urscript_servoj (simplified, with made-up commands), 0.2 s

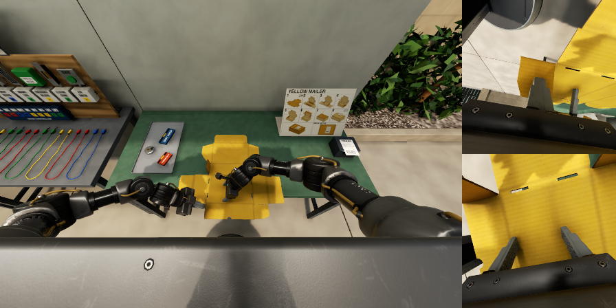R joints 48 10 -92 75 -47 -24 49, 410 31 18, 0 38 -93, 100 -2 0, 78. L joints 30 45 -75 105 -40 -15 29, 325 139 61, -1 -61 -79, 100 -2 0, 0. Torso joints 907. Base. Head 0 56. Camera 119 0 811, 56 0 -83, 0 -100 0
right: servoj([0.8327, 0.1680, -1.6107, 1.3168, -0.8144, -0.4193, 0.8599])
right: rq_move(74)
left: servoj([0.5158, 0.7833, -1.3151, 1.8312, -0.6913, -0.2543, 0.5091])
left: rq_move(255)
set_torso([0.907])
set_base([0.000, 0.000, 0.0000])
set_head([-0.0013, 0.9778])

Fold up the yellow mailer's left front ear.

right: servoj([0.8312, 0.1586, -1.6118, 1.2863, -0.8188, -0.3942, 0.8499])
left: servoj([0.5012, 0.6946, -1.3271, 1.7911, -0.6783, -0.3078, 0.5088])
set_base([0.000, 0.000, -0.0001])
